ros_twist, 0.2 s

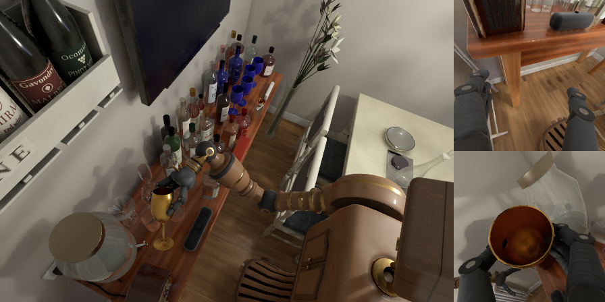R 647 17 1208, 20 96 -21, 79 -28 -55, 66, tips 0 -49 145, 23 32 146, 0 35 146, -23 37 147. L 318 253 852, 76 -40 -51, -44 -89 4, 126, tips 0 76 145, 23 -74 147, 0 -74 147, -23 -74 147. Camera 439 210 2006, 11 -52 -85, -91 -40 12

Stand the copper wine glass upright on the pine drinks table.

right_twist: {linear: {x: -0.042, y: 0.021, z: -0.109}, angular: {x: -0.84, y: -0.79, z: 0.35}}
right_gripper: {position: 0.051}
right_thumb: {thumb_x: 0.000, thumb_y: 0.000, thumb_z: 0.000}
right_index: {index_x: 0.000, index_y: 0.000, index_z: 0.000}
right_middle: {middle_x: 0.000, middle_y: 0.000, middle_z: 0.000}
right_ring: {ring_x: 0.000, ring_y: 0.000, ring_z: 0.000}
left_twist: {linear: {x: -0.005, y: -0.001, z: 0.003}, angular: {x: 0.00, y: 0.00, z: 0.00}}
left_gripper: {position: 0.126}
left_thumb: {thumb_x: 0.000, thumb_y: 0.000, thumb_z: 0.000}
left_index: {index_x: 0.000, index_y: 0.000, index_z: 0.000}
left_middle: {middle_x: 0.000, middle_y: 0.000, middle_z: 0.000}
left_ring: {ring_x: 0.000, ring_y: 0.000, ring_z: 0.000}
